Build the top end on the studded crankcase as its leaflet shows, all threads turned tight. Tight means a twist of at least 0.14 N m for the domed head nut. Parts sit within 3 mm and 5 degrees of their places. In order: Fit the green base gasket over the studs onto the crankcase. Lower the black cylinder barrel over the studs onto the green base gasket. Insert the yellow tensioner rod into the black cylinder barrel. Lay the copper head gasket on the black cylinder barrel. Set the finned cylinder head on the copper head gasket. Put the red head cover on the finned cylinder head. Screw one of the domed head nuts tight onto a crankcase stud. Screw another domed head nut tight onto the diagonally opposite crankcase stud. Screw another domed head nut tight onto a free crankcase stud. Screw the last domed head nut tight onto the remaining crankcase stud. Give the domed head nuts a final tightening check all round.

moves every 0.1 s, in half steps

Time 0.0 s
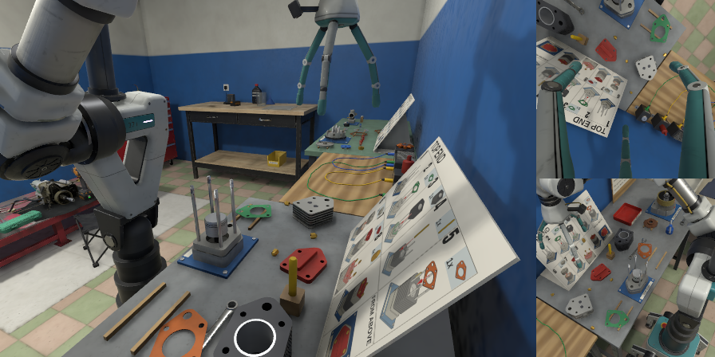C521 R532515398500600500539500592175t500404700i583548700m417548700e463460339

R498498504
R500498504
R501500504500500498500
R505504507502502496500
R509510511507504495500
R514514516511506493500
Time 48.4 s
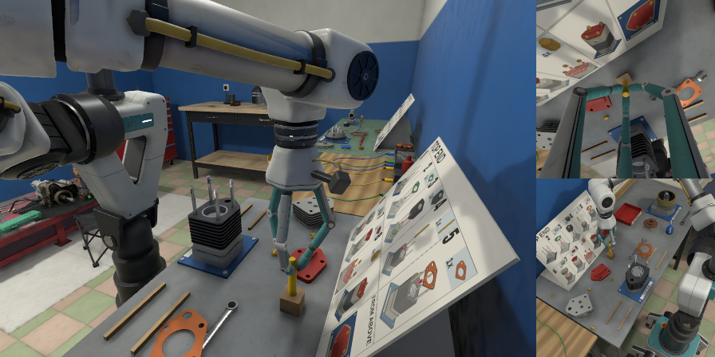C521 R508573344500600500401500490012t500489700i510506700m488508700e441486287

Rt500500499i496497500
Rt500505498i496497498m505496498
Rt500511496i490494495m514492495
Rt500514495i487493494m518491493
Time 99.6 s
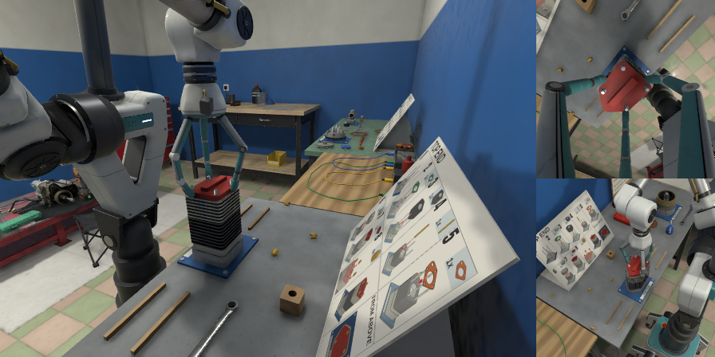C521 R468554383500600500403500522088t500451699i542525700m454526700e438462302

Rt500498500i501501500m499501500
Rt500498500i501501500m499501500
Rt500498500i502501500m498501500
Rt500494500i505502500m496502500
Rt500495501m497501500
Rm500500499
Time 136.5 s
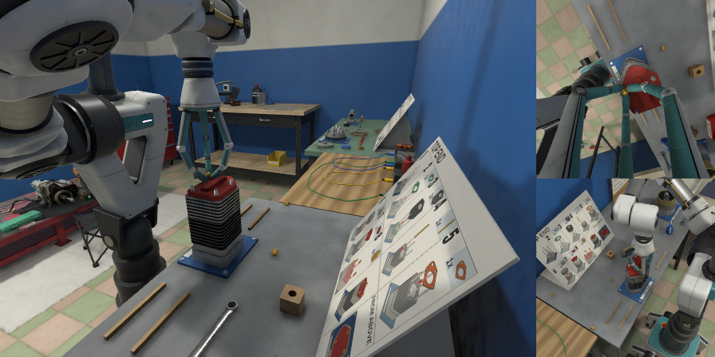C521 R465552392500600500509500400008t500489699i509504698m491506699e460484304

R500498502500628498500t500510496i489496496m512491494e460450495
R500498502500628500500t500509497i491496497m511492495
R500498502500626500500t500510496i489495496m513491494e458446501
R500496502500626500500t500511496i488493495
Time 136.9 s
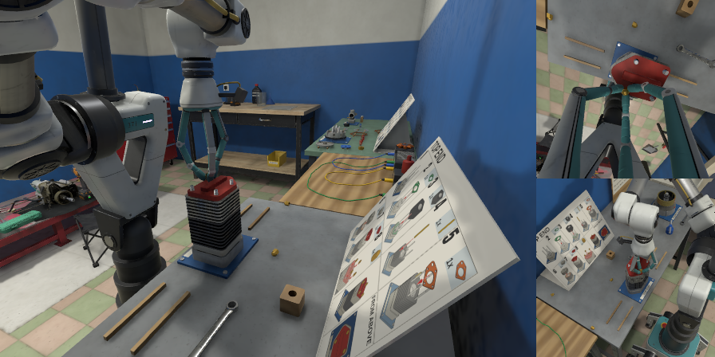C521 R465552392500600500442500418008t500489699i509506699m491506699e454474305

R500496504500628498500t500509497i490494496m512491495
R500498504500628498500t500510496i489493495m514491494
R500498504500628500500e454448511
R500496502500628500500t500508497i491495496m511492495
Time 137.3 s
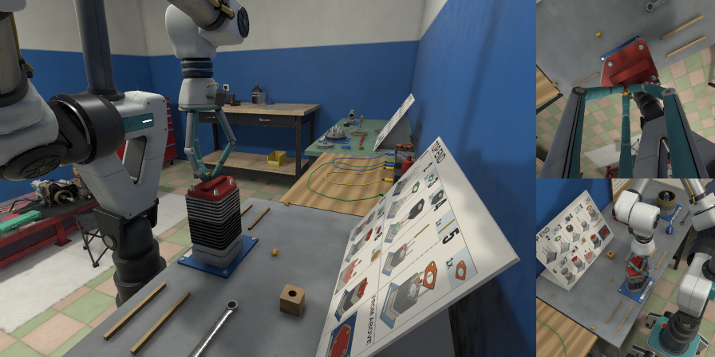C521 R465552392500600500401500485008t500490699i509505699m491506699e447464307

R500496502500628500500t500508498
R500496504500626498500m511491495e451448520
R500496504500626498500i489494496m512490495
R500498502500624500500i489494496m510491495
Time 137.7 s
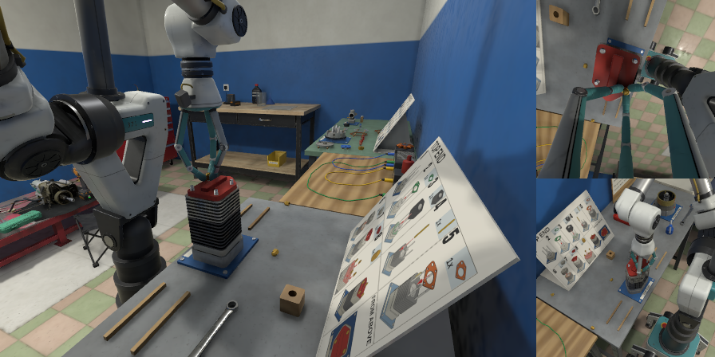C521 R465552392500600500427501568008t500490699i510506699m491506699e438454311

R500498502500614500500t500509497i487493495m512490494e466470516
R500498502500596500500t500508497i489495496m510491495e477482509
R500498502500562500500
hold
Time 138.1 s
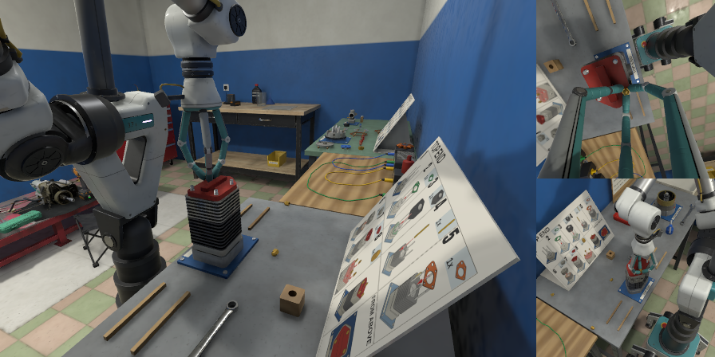C521 R465552392500600500472500596008t500490699i510506699m491506699e433449315

R500498504500508500500
hold
hold
R500492502500472500500t500506498i491496497m508493497
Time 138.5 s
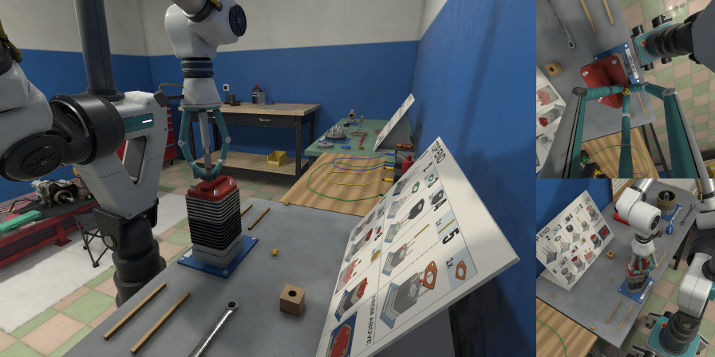C521 R465552392500600500473500596008t500490699i510506699m491506699e433449315

R500486502500442500500t500502499i497499499m503498499
R500484502500410500500t500499500i501500500m500501500
R498486504500390500500i501500500m499501500
R498490504498378500500t500498500i502500500m499502500
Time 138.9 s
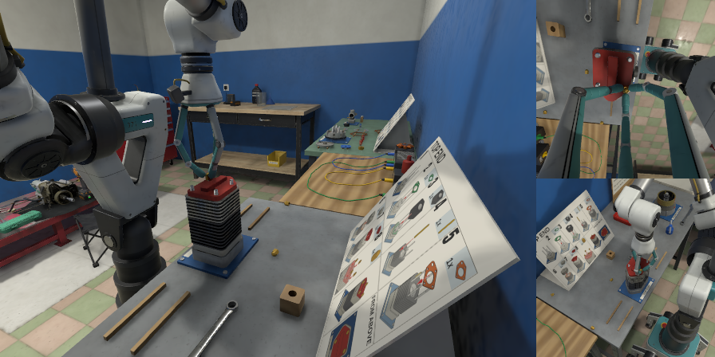C521 R465549392500600500425500566011t500488699i511507699m490506699e438455310

R500496502498372500500t500498500m499501500e544554471
R500498502500372500500t500498500m499501500
R498498504500372500500t500498500i501500500m498501500
R498498504500372500500i501500500e541556481
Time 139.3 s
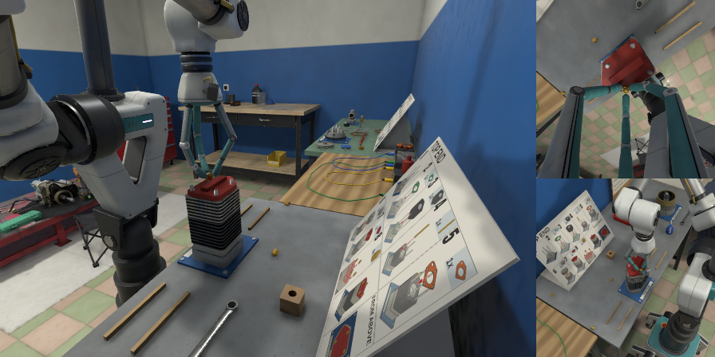C521 R465549392500600500400500491016t500486699i512507699m488508699e447465306

R500500504498372500500
R500500504498372500500m499500500
R500500502498372500500e538558487
R500498502500372500500t500499500
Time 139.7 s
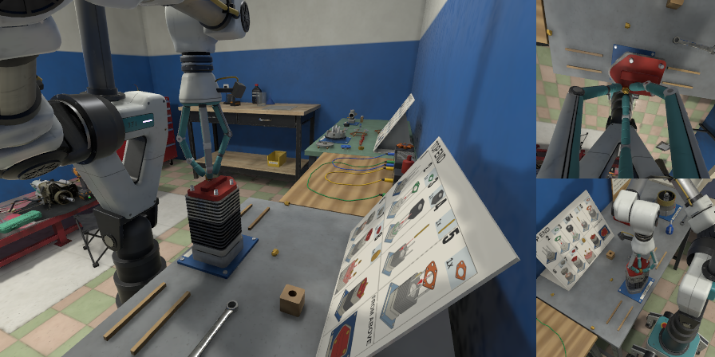C521 R465549392500600500438500421017t500485699i513507699m487508699e454475304

R498498504500372502500
R498498504498372500500e535556496
R498498504498372500500
R498498502498370500500e530554500
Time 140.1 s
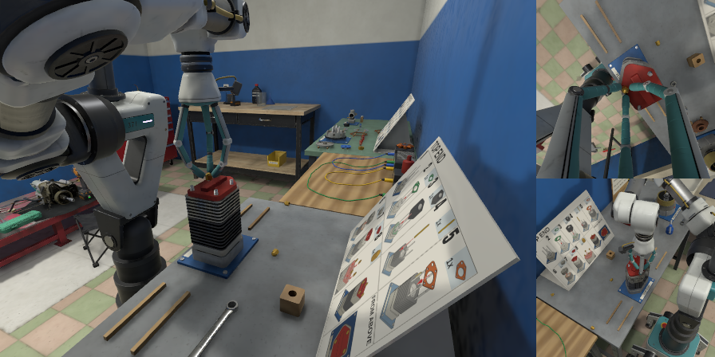C521 R465549392501600500504500400018t500484699i513507699m487508699e461485304

R498500502500370502500
R500502502500372502500e528560501
R500506504500374500500e518540500
R498510504500386500500e504518497
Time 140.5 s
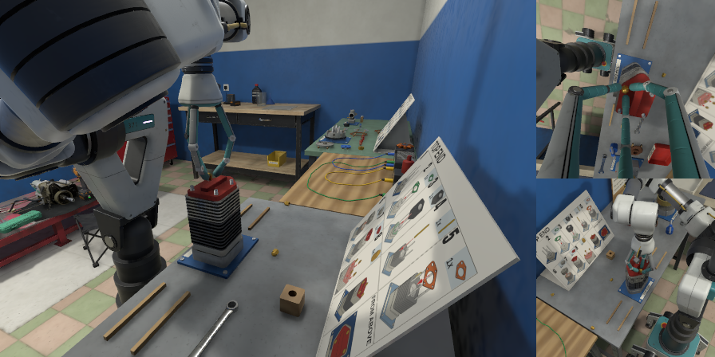C521 R465550392500600500576500435018t500484699i513507699m487508699e467494305

R498510504498404500500
R500506502500438500500
R500504504500470500500
hold
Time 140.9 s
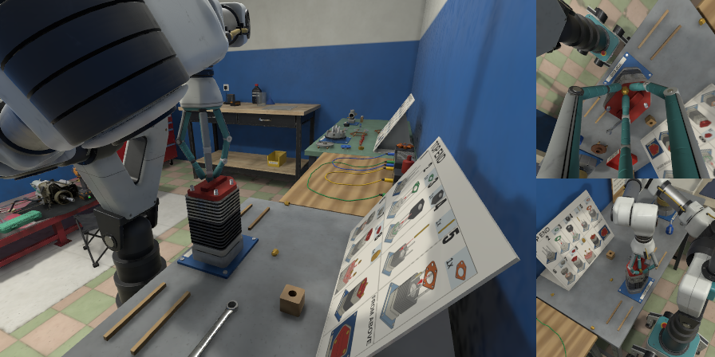C521 R465552392500600500597500475018t500484699i513507699m487508699e468497306

hold
hold
R498498502500504500500t500504500i496498500m504498500
R498498502500512500500
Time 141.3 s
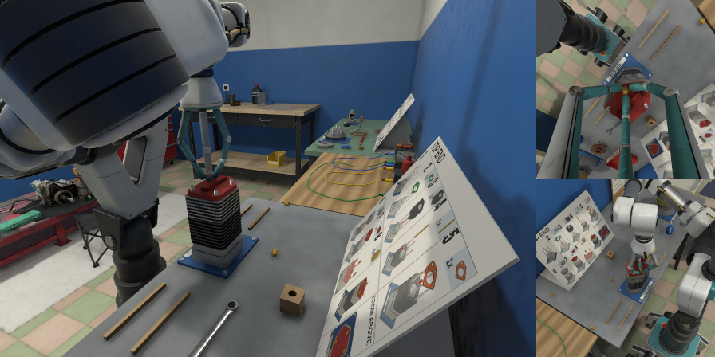C521 R465552392500600500596500473014t500486699i511507699m489507699e468497306

R498498502500534500500t500504500i496498500m504498500
R500498504500560500500t500501500i499499500m501499500
R500498504500588500500t500505498i492496497m507495497e475464491
R500498504500610500500t500510496i486493494m513491494
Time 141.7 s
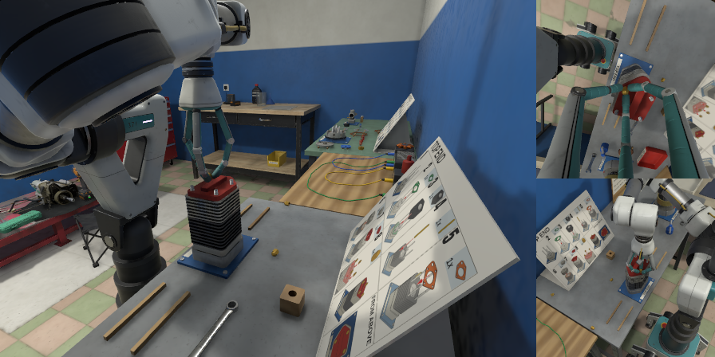C521 R465551392500600500578500437010t500488699i510505699m491506699e466493305

R500498504500622500500t500509497i488494495m511493495
R500498502500626500500e463450489
R500498502500628500500
R500498504500628498500
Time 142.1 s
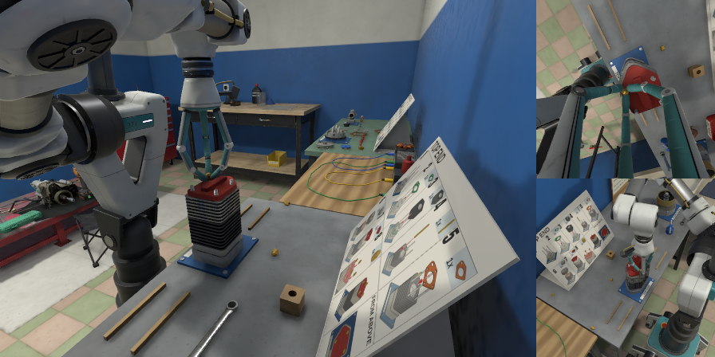C521 R465552392500600500509500400008t500488699i509504699m491506699e460483304

R500498504500628498500t500509497i488495496m512492495
R500498502500628500500t500507497i490496496m511492495e460450497
R500498502500628500500
R500498504500628500500t500508497i488494495m513492494
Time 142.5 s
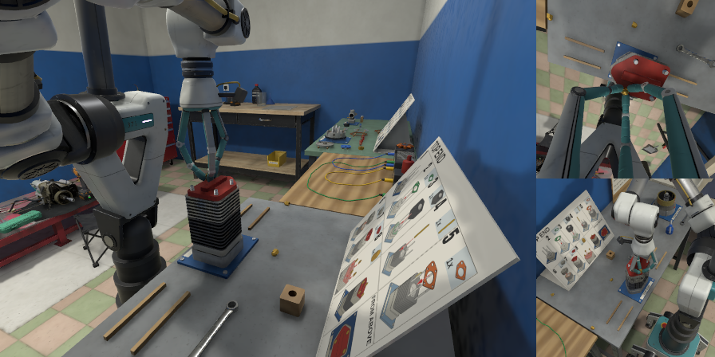C521 R465552392500600500434500425009t500489698i509505699m491506699e454474305

R500498504500626498500t500507498i490495496m511493495e457448507
R500498504500626498500
R500496504500628500500t500507498i489494496m512492495e452446510
R500498504500628500500i490494496m511492496
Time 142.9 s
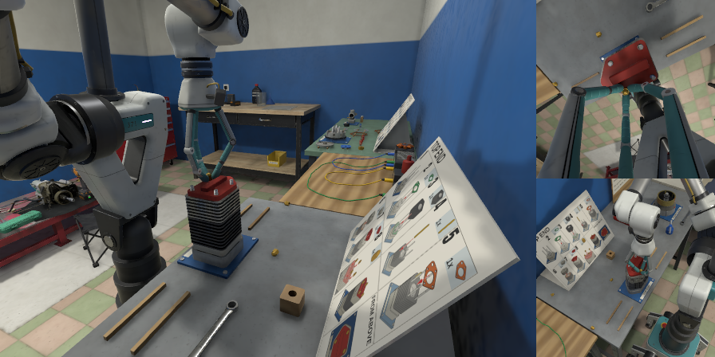C521 R465552392500600500400500495009t500489698i509506699m491506699e446464307

R500498502500628500500
R500496502500626498500i488494496m512492495e449448520
R500498502500628498500i488495496m511492495
R500498502500626500500t500508497i487494495m512490494
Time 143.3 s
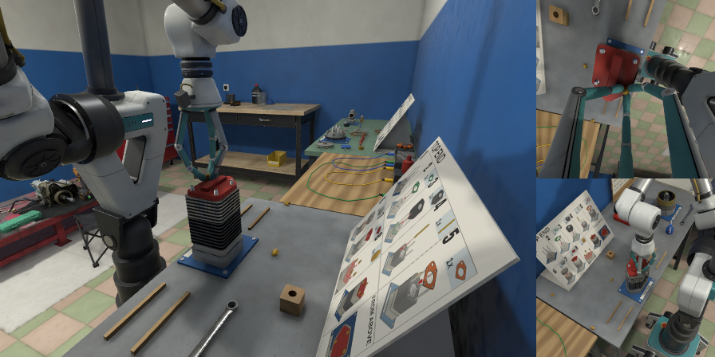C521 R465552392500600500427500569008t500489698i509505699m492507699e438454311

R500498502500614500500t500509497i485493494m513488494e466470516
R502498502500596500500t500508497i487494494m511489494e479482509
R500498502500560500500t500507497i487495495m510490495
R500498502500528500500t500509497i486494494m512489494
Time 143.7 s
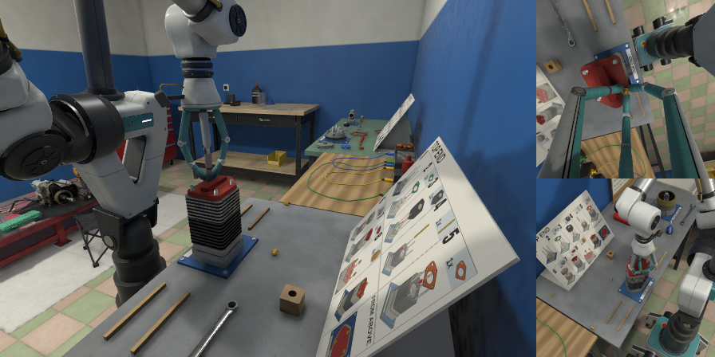C521 R465552392500600500472500596008t500489698i509506699m492506699e433449315

Rt500510496i484492493m513488493
Rt500511496i483492493m514488493
hold
R500496502500494500500t500508497i487494495m511491495
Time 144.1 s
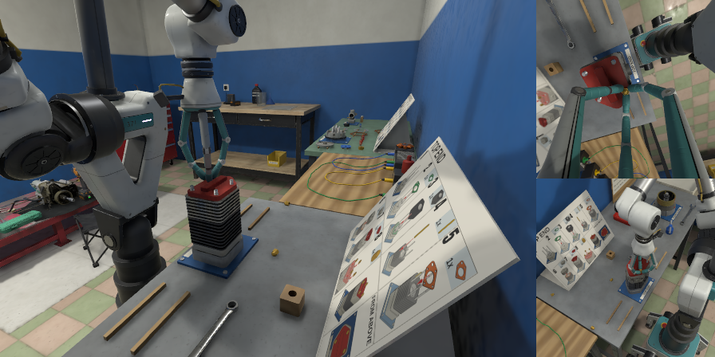C521 R465552392500600500474500597008t500489698i509506699m492506699e433449315

R500492502500472500500t500503499i496498498m504497498
R500486502500444500500t500499500i501500500m499500500
R500484502498412500500t500498500i501500500m499501500
R500486504498390500500i501500500
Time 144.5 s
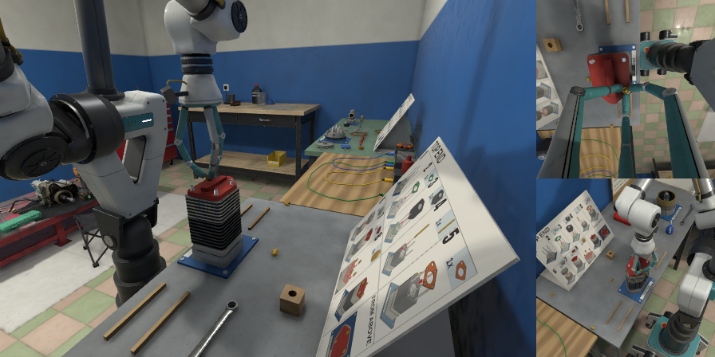C521 R465550392500600500439500579012t500488698i510507699m490507699e436452312

R500492504498376500500
R500496502500372500500i502501500m499501500e542556469
R498498502500372500500t500499501m498501500
R498498504500372500500t500498501i502501500m497501500
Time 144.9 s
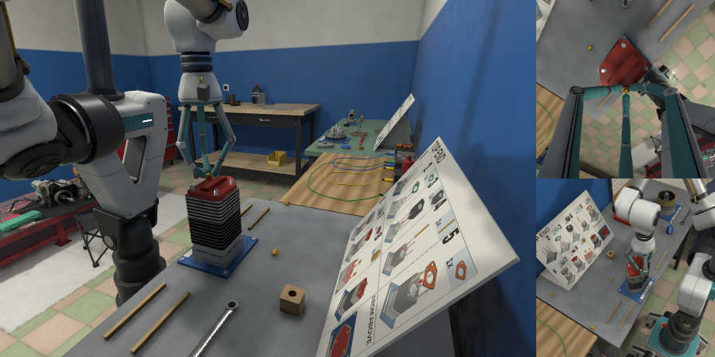C521 R465549392500600500402500521014t500487698i512507699m489508699e444462307

R498498504500372500500
R500500504498372500500e542558485
R500500502498372500500
R498498504498372500500t500499500e537554492
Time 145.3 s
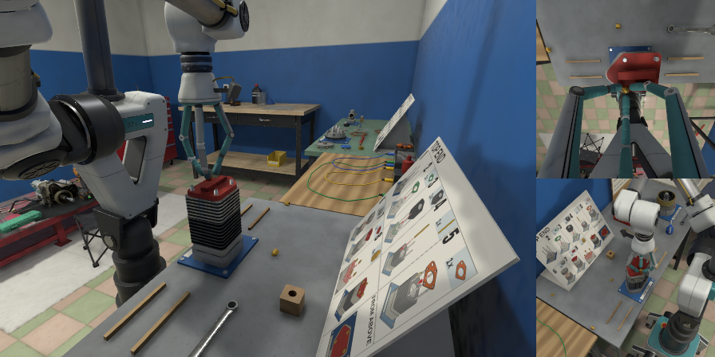C521 R465549392501600500424500435017t500485699i513508699m487508699e453472305

R498498504500372502500
R498498504500372502500e533556490
R500500502500372500500
R500498502500372500500
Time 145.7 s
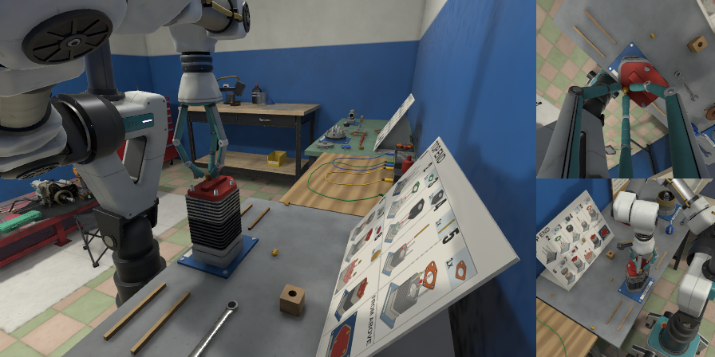C521 R465549392500600500495500400018t500484699i513508699m487508699e459482304

R500498504498372500500e534556502
R500500504498372500500
R500502504498372500500
R498506502500374500500e516542498
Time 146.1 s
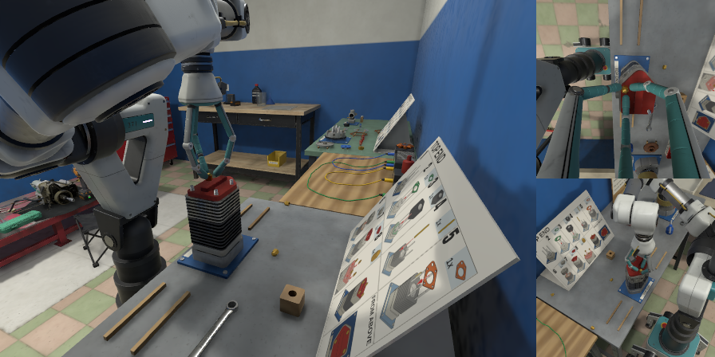C521 R465550392500600500569500427018t500484699i513508699m487508699e466493306

R498510502500384500500e503522492
R498510504500402500500e503520494
R498508504500438500500e504518499
hold
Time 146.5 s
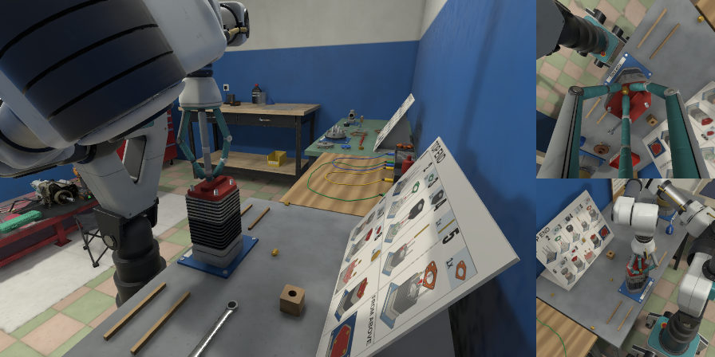C521 R465551392500600500596500471018t500484699i513508699m487508699e468496306

R500500502498492500500
Rm500500501
hold
R500498504500502500500t500502500i499499500m501499500
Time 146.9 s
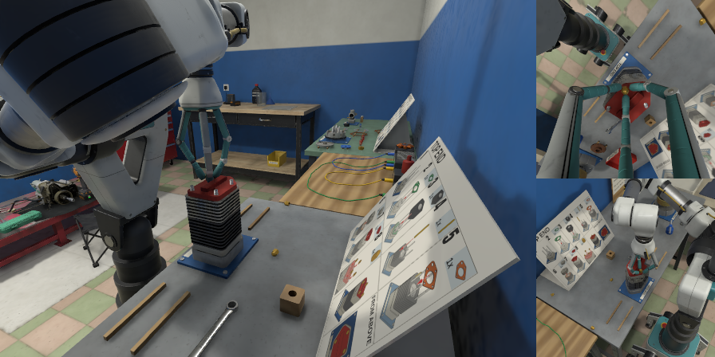C521 R465551392501600499597499475018t500484699i513508699m487508700e468496306

R500498504500504500500t500504500i497498500m504497500
R498498504500512500500m504497500
R498498502500532500500t500504500i497498500m504497500
R500498502500556500500t500502499i498499499m503498498
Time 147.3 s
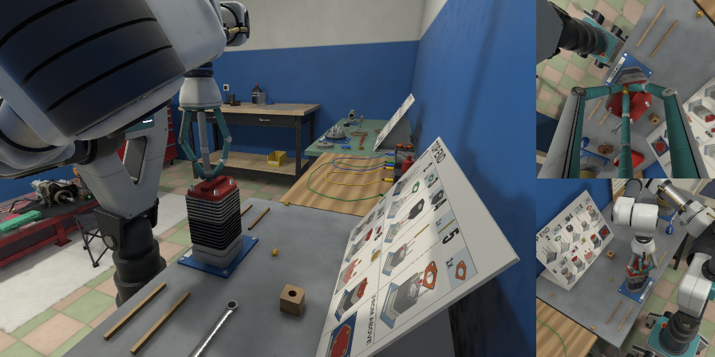C521 R465551392500600500593499462011t500487700i511506699m490506700e468496306

R500500502500584500500t500506497i493496497m507495496
R500500504500606500500t500511495i487493494m512492494e472460484
R500498504500618500500t500512496i487493495m513492495
R498498504500622498500
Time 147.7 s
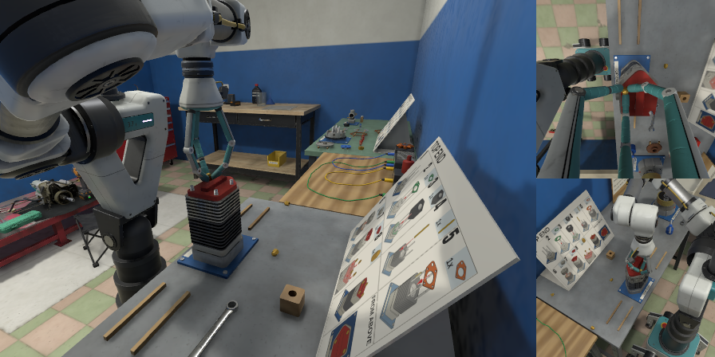C521 R465552392500600499550499414008t500489698i509505698m491505699e464489305

R500498504500624498500t500508498i491495497m510494496e463450489
R500498502500624498500m510493496
R500498502500622500500m510492496
R500498502502620500500t500509497i489495496m512491495e462456497
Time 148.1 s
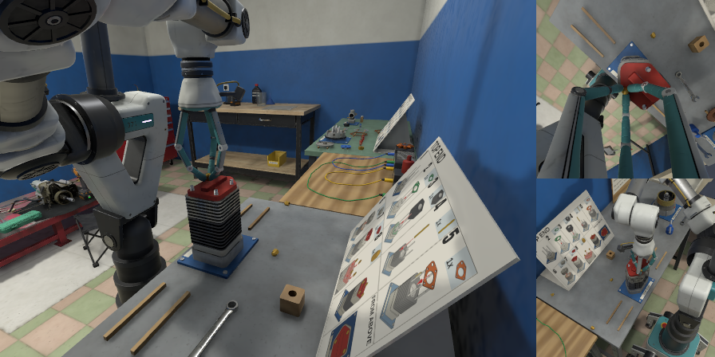C521 R465552392500600499475499403009t500489699i509505698m491506699e458479304

R500498502500610500500t500508498i491496497m510492496
R500498504500594498500t500508497i490494496m511492495
R500498504500560500500t500509497m512492495
Ri489493496
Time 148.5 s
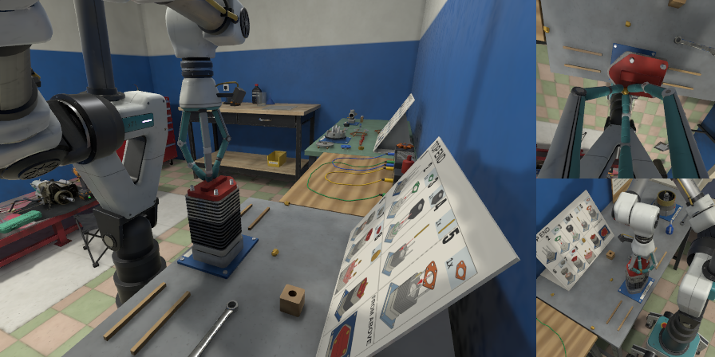C521 R465552392500600500430500428008t500489699i509506699m491505699e453472305

Rt500507497i491494496m510493495
hold
hold
Rt500507498
hold
R500496504
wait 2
R500490504500474498500t500504499i495497498m505496498
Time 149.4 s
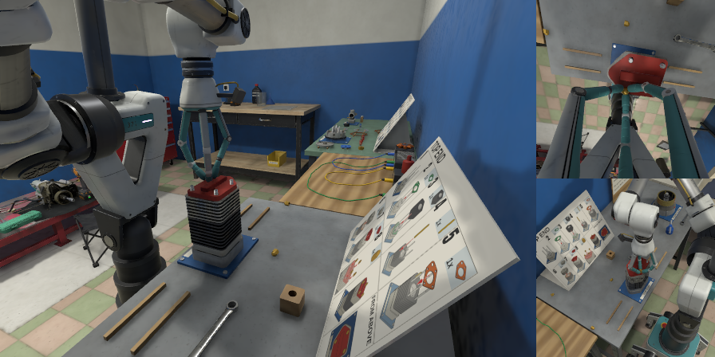C521 R465552392500600500430500428009t500489698i509506699m491506699e453472305

R500486504500444498500t500499500i499500500m500499500e507520491
R500484504500412500500i501500500m499501500e517532492
R500486504498392502500t500498500i501500500m499501500e527542491
R500492504498380502500e533550494
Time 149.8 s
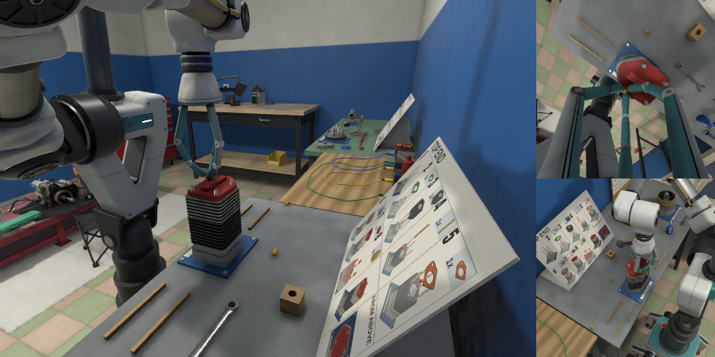C521 R465549392500600500479500402011t500488699i510506699m489506699e456477304

R500496502500376500500i502501500e531556494
R498498502500376500500t500498500i503501500m498501500
R498500502500376500500t500498501
R500504504498376500500i502501501e534558502
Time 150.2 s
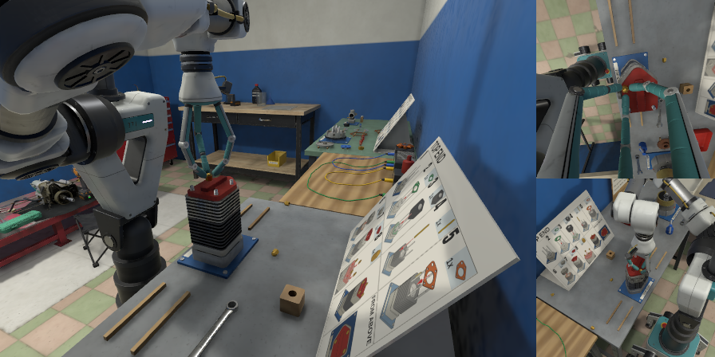C521 R465549392500600500555500416016t500485699i512507699m487507699e462487304

R500508504498378500500
R500510504500388500500
R498510502500406500500e520548502
R498508502500440500500e510530501
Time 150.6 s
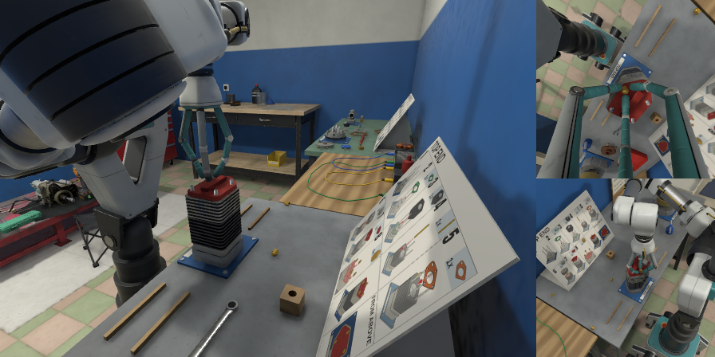C521 R465551392500600500595500468017t500485700i513508700m487507699e468496306

R498502502498472500500e504514499
hold
hold
hold
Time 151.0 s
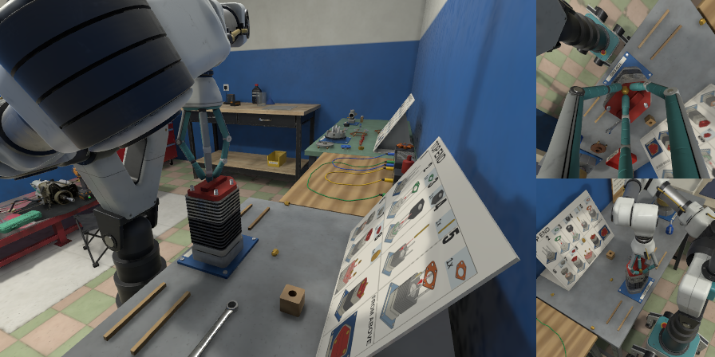C521 R465551392500600500597499475017t500485700i513508700m487507699e469498306

R500498504
hold
hold
hold
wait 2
